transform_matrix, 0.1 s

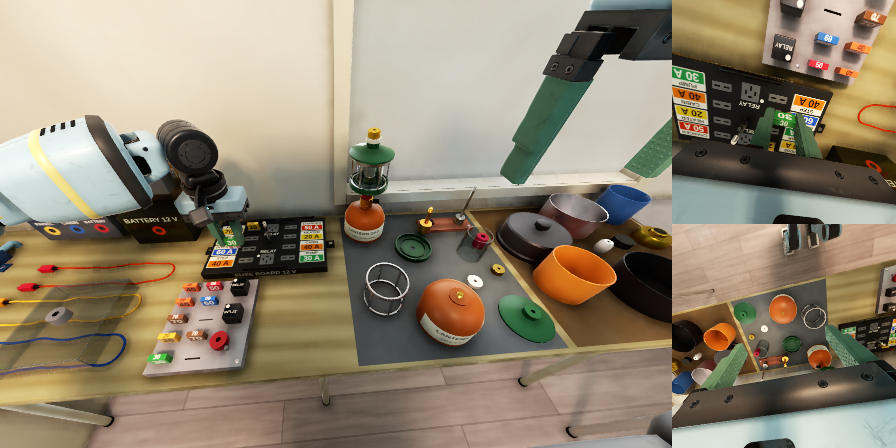R 365 -231 363, 0 0 -100, 0 100 0, 110. L 565 193 94, -1 -1 -100, 1 100 -1, 28. Base. Camera 211 -7 453, 73 -6 -68, -8 -100 0
right matrix: -1.000 0.000 -0.001 0.365 0.000 1.000 -0.001 -0.231 0.001 -0.001 -1.000 0.363; gripper: 0.110
left matrix: -1.000 0.008 -0.011 0.565 0.008 1.000 -0.010 0.193 0.011 -0.010 -1.000 0.094; gripper: 0.028
base: 0.000 0.000 0.000

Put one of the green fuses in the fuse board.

right matrix: -1.000 0.000 0.000 0.365 0.000 1.000 0.000 -0.231 0.000 0.000 -1.000 0.362
left matrix: -1.000 0.008 0.000 0.614 0.008 1.000 -0.009 0.184 0.000 -0.009 -1.000 0.088; gripper: 0.000
